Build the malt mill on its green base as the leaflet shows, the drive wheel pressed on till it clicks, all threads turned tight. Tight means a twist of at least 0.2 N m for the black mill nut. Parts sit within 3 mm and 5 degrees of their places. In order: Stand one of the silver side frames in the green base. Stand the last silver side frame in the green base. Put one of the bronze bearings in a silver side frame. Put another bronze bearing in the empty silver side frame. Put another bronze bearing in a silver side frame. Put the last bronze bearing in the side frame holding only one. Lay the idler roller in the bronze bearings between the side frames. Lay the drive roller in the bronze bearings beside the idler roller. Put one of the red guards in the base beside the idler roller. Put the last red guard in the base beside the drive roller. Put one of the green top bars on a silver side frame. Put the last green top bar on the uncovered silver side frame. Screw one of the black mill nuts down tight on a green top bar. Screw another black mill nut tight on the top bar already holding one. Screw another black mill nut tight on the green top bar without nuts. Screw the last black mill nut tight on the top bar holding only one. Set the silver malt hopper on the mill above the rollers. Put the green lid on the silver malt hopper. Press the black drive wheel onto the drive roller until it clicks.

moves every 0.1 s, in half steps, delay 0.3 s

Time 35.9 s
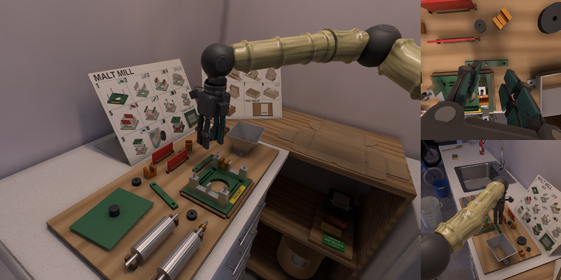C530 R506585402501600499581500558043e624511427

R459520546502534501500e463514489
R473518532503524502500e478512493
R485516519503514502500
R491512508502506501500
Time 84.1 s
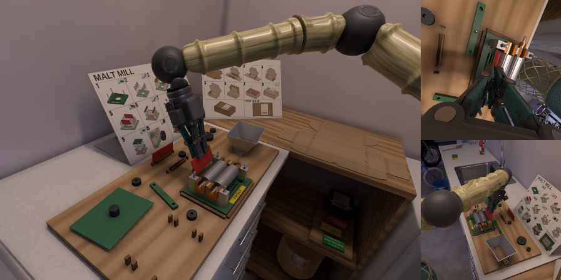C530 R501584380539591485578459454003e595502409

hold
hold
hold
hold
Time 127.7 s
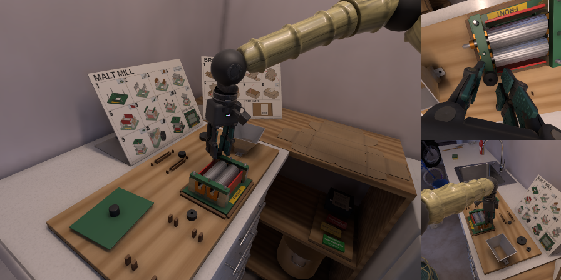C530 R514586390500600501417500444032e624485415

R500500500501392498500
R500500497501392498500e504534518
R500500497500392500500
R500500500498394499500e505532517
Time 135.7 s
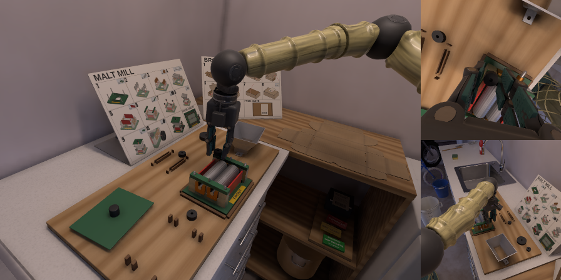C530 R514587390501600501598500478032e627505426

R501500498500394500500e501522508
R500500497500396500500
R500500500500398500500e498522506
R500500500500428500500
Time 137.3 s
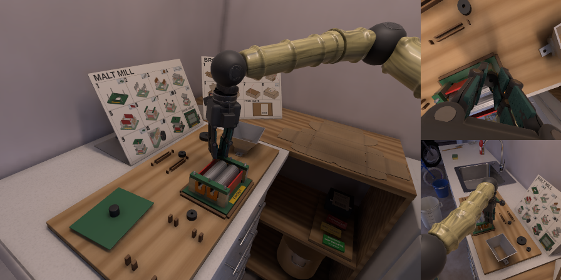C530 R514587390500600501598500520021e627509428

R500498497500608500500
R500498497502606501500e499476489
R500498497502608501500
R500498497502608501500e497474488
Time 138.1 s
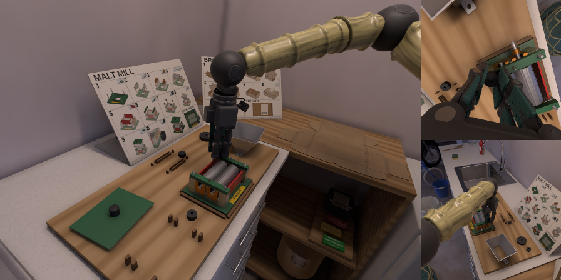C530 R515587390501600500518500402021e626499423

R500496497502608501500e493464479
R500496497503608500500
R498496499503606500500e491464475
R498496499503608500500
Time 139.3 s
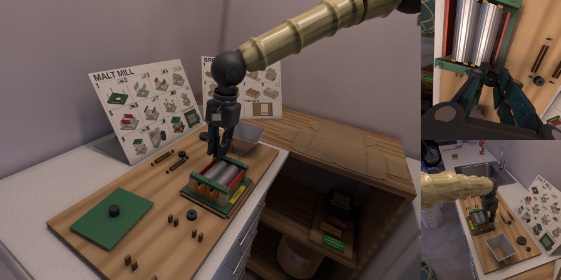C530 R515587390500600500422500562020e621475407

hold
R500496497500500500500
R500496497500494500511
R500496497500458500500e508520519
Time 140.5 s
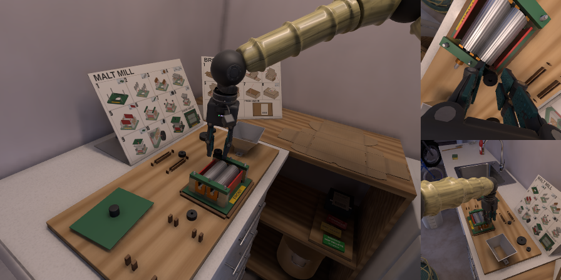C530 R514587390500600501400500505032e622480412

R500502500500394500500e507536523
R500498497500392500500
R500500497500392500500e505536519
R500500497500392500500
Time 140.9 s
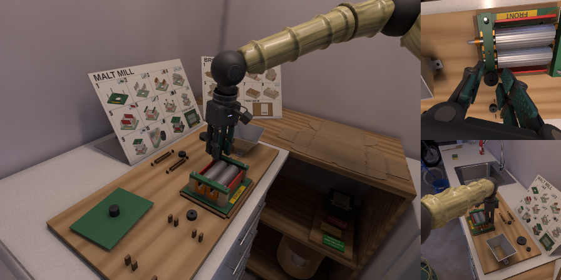C530 R514587390500600501427501432032e624489417

R500502500501392498500e504534518
R500498500500392500500
R501500498498392499500e503530515
R501500498498394499500
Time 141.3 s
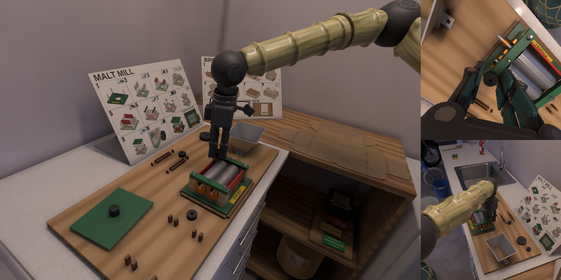C530 R515587390500600500488501401032e626496422

R500500500500394500500e501528511
R498500499500392500500
R500500497500392500500e500526510
R500498500500392500500
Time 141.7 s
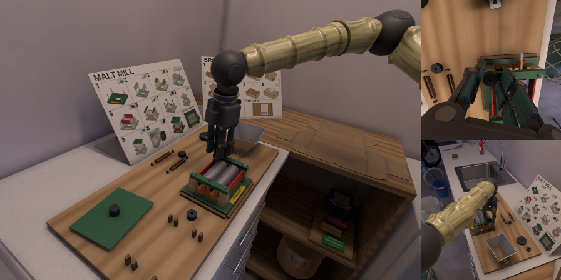C530 R515587390501600500570500428032e626502425

R500500500500394500500e503524510
R500500500500392500500
R500500497500392500500e501524508
R500498497500392500500
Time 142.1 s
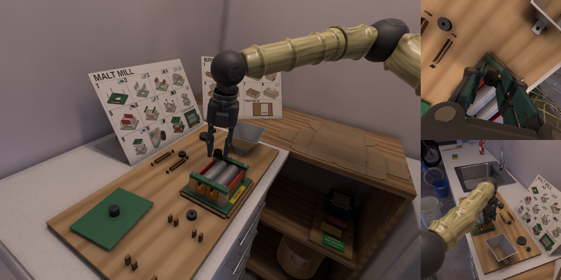C530 R514587390500600500600500500032e627507427

R500500500500396500500e499522507
R500500500500398500500
R500502500500398500500e502520507
R500498497500398500500
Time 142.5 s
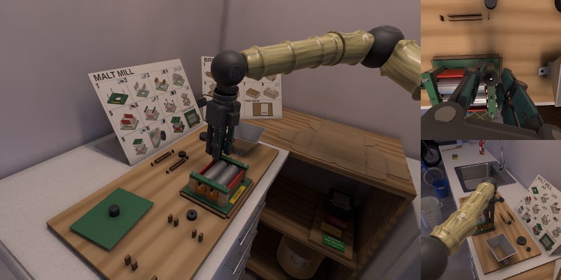C530 R514587390500600500570499572032e627511429

R501500498501424498500e499514504
R500498500500464500500
hold
hold
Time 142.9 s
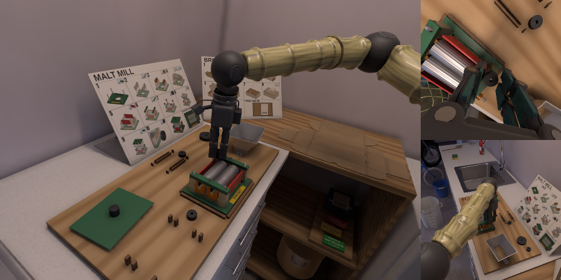C530 R514587390500600500504500600032e627515430

R500500497501508498468
R500500497501542498500
R500500497500580500500e498490496
R500498497499600502500
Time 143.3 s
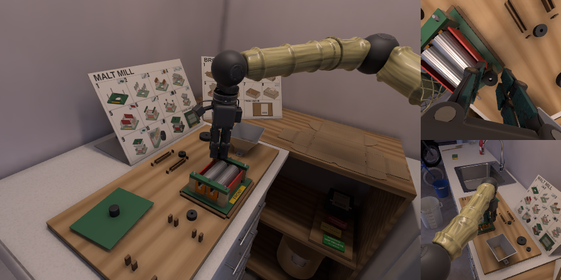C530 R515587390500600500496500600032e627517430

R498498499502602501500e501484496
R500498497502604501500
R500498497500606500500e502480494
R501498498500608500500
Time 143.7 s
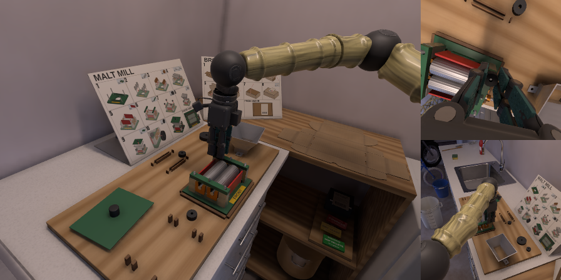C530 R515587390501600500543499590020e627514429

R501498498502608501500e501480493
R500498497502608501500
R500498497502608501500e501480493
R500498497502608501500
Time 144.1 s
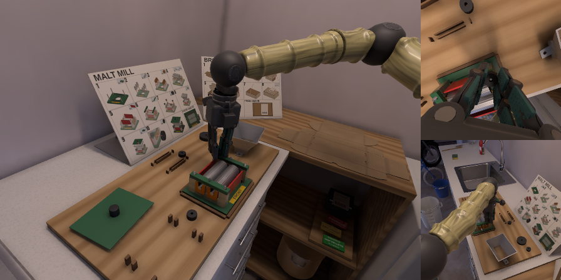C530 R514587390501600500597499524020e627509428

R500498497502608501500e502476491
R500498497502606501500
R500498497502606501500e500476490
R500498497502606501500
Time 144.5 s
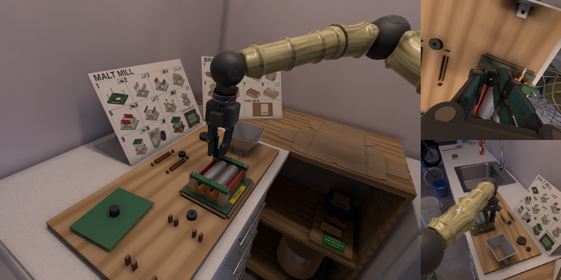C530 R514587390501600500585499448020e626505426

R500498497502608501500e497474488
R500498497503608500500
R500496497503608500500e495470483
R500496497501610498500
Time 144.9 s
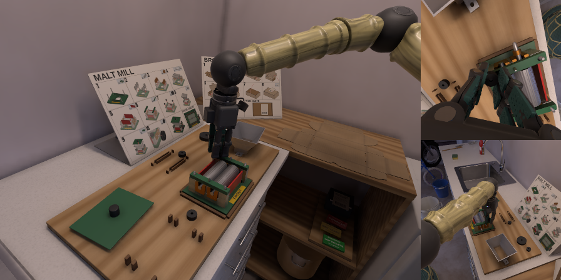C530 R515587390500600500523500403020e626500424

R500496497500612500500e493466479
R500498497502614501500e493466479
R500498497502614501500
R498496499500612500500e490462474
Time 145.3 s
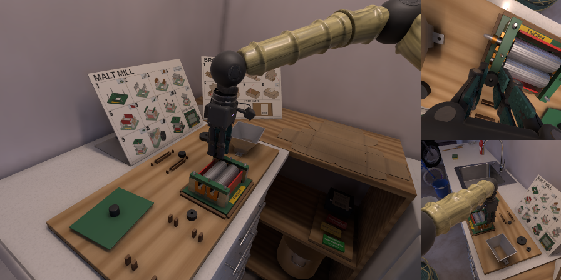C530 R515587390501600500448501414021e625494420

R500496497500612500500
R500496497500616500500e489458469
R500496497502618501500e489458466
R500496497502616501500
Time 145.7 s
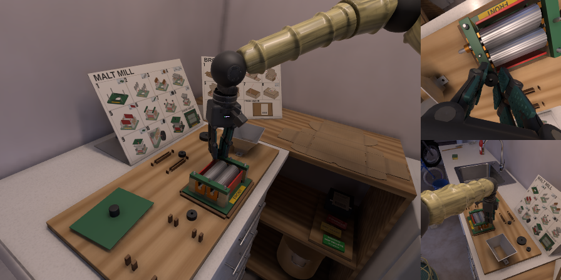C530 R515587390501600500403501478021e624486416

R498496499500582500500e489466471
R500496497500538500500
hold
hold
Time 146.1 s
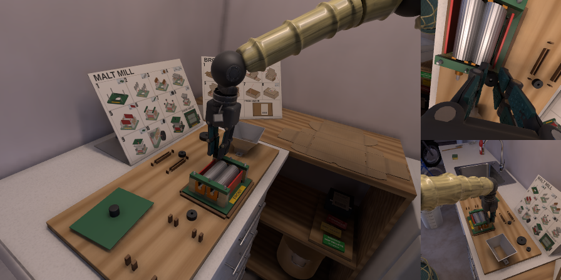C530 R515587390500600501413500549021e621477408

hold
hold
R500496497500504500515
hold
hold
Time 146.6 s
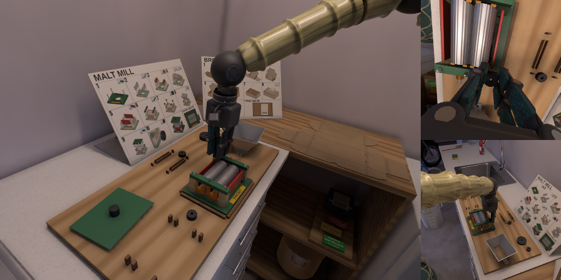C530 R515587390500600501421500561021e621475407

R500500500
R499496502
R500474500500498500500
R501456508500486500500e519496505
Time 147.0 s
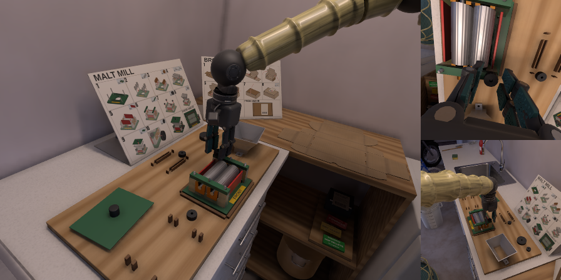C530 R515587390500600501422500563036e621475407

R501456534500456500500e527518524
R499472560500428500500e528540539
R498494574498412499500e523552546
R498508574498408499500e518556545
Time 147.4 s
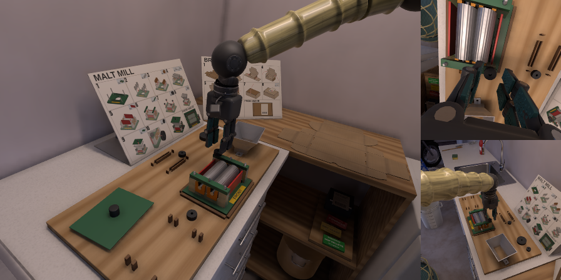C530 R514581391500600501417500556036e623474407

R499512573500406500500e515556540
R499514573502408501500e513554535
R500516574502408501500e511550531
R499518573500408500500e508550529
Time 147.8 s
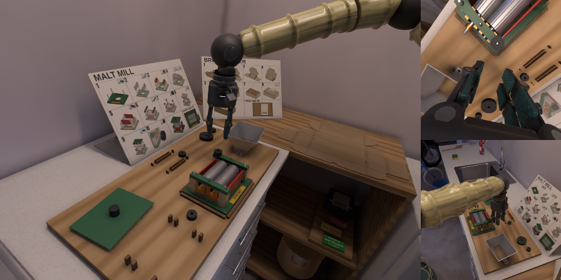C530 R514580407501600500400501495036e628484416

R499518570501408498500e506548525
R499516570502410501500e504544521
R498516567502412501500e504540518
R500516568500412500500e499540517
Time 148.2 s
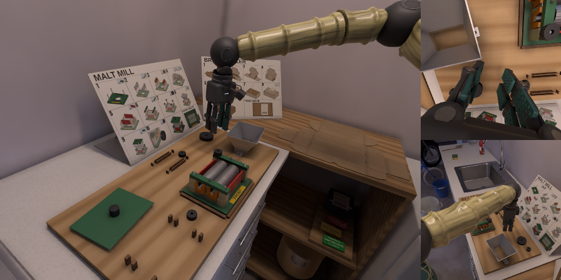C530 R513583423501600499426500433036e630495423

R499516570500412500500e496538515
R499518570502412501500e497538513
R500522568502412501500e496538512
R499524566500416500500e493536509
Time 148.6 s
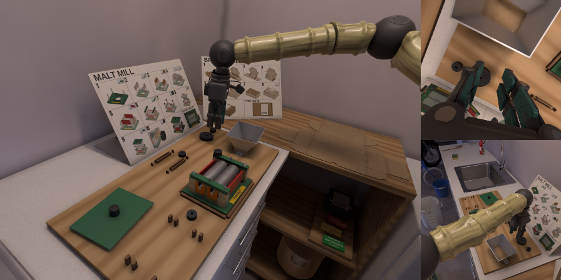C530 R513587438501600499482500402036e631505427

R498528554502428501500e491532508
R498530542502444501500e492528507
R499524524502464501500e495518503
R499518512502482501500e496510502
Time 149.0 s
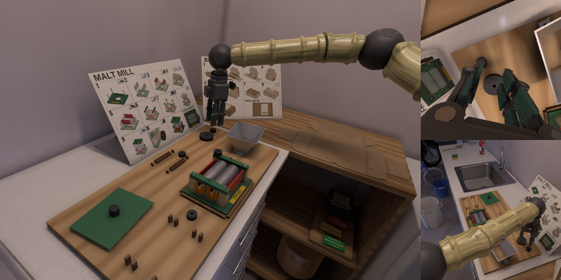C530 R513592453501600499544499410036e629513430

R500512503e499506502
R501506498e499504502
Re502502501
hold
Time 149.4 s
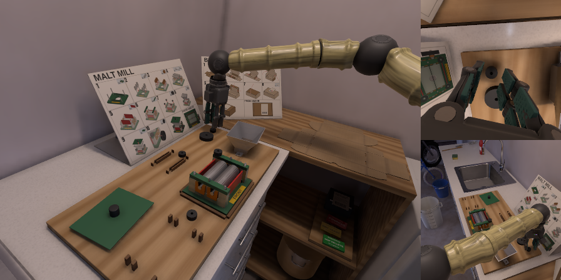C530 R512597458500600500563500422036e628518431

hold
hold
R500514497498500499506
R500528497
R498530499
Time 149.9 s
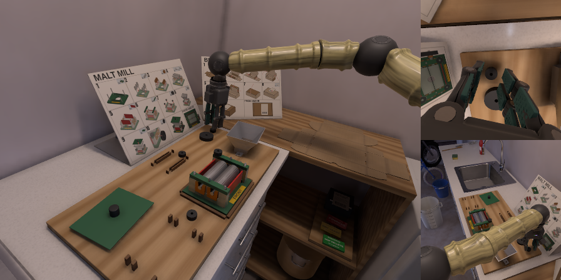C530 R512598458500600500563500422036e628518431

R498520499
R500510497
R500504497
hold
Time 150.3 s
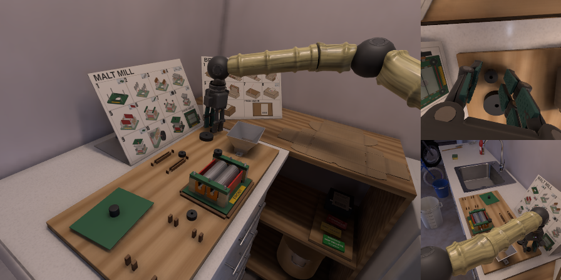C530 R512602458501600499563499422042e627520431

hold
hold
R501498498500498500460
R501498498500498500460
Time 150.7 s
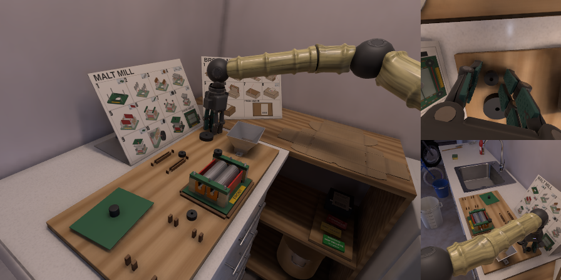C530 R512604457501600499563499422042e627520431

R500498497500500500460
R498498499500500500469
hold
hold
R501486496
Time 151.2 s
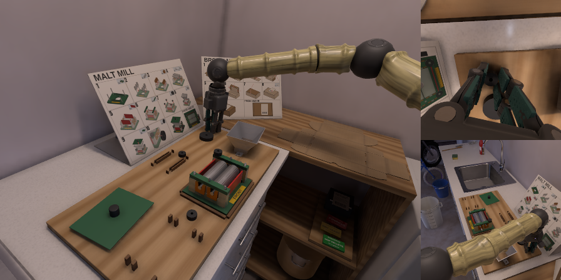C530 R512604457501600499564499423021e627520431

R502464494501498498500e508490499
R506442479500482500500
R511430453500456500500
R517432430500434500500
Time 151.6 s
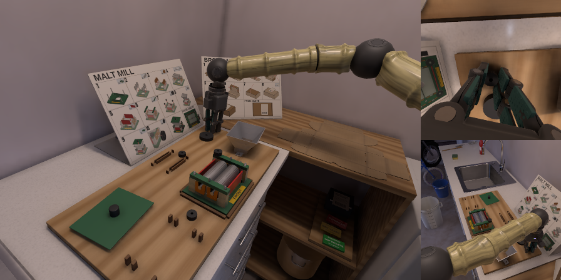C530 R512603457501600499564499423020e627520431

R522446410500418500500e538480504
R525464403500410500500e538492507
R525478400498406499500e533496506
R525482400498406499500e525496504
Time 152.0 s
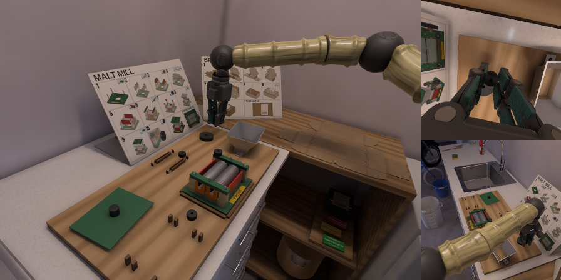C530 R515590449501600500583500444020e632514431

R523484399498406499500e522500504
R525484400498406499500e516498502
R526486401498406499500e514496501
R525486400498404499500e507498501
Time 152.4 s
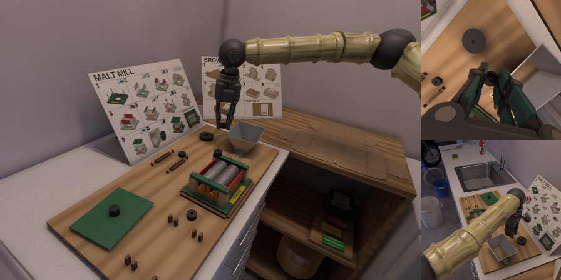C530 R520584428500600501600500509020e640512432

R525486397498404499500e504500501
R525488397497406498500
R525494400497408498500e496500499
R523500409498414499500e490506500
